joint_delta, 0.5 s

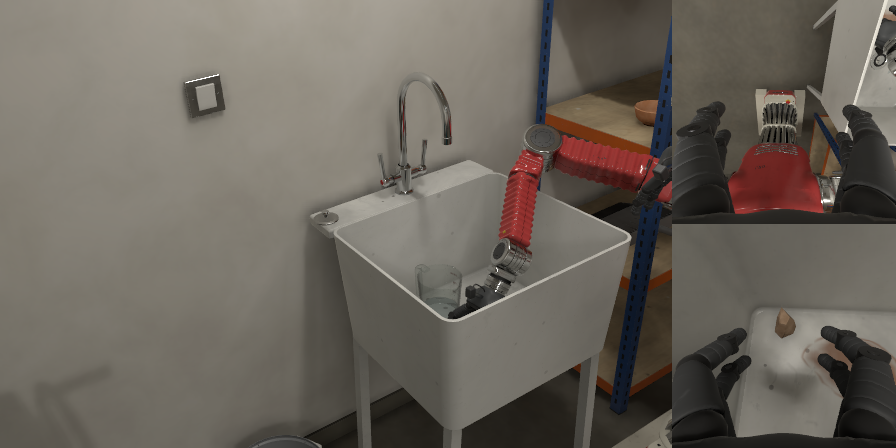R joints -45 123 41 105 57 -33 155, 689 -350 112, 64 8 -77, 9 -100 -3, 83, tips 19 -50 147, 18 50 147, -18 50 147, -18 -50 147. L joints 145 6 -76 71 -58 115 -12, 469 -28 514, 0 0 -100, 0 -100 0, 126, tips 18 74 147, 18 -74 147, -18 -74 147, -18 74 147. Torso joints 165. Camera 1497 595 1149, -41 -77 -49, -86 50 -9

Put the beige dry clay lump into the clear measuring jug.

R463526508461490523513486t500510500i500493500m500493500r500508500 L498500499500499499499500
